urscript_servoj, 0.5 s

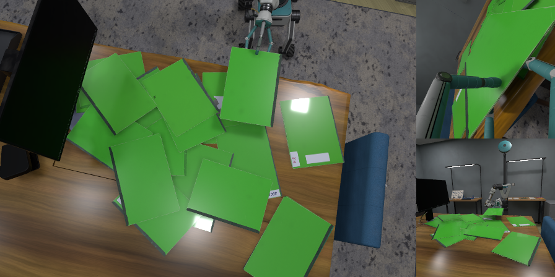R joints 20 28 -39 112 -38 -61 -112, 707 -212 111, 96 -19 -20, -20 4 -98, 63, tips 0 22 183, 34 30 200, -35 30 200. Torso joints 263. Base. Camera 1454 -439 1418, -25 0 -97, -1 100 1
servoj([0.3428, 0.4875, -0.6765, 1.9545, -0.6653, -1.0623, -1.9558])
rq_move(164)
set_thumb([0.000, 0.022, 0.183])
set_index([0.034, 0.030, 0.200])
set_middle([-0.035, 0.030, 0.200])
set_torso([0.263])
set_base([0.000, 0.000, 0.0000])

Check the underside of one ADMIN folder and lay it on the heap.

servoj([0.2628, 0.4458, -0.6770, 1.7521, -0.9370, -0.9278, -1.7014])
set_thumb([0.000, 0.034, 0.175])
set_index([0.034, 0.019, 0.200])
set_middle([-0.034, 0.020, 0.200])
set_base([0.000, 0.000, -0.0001])
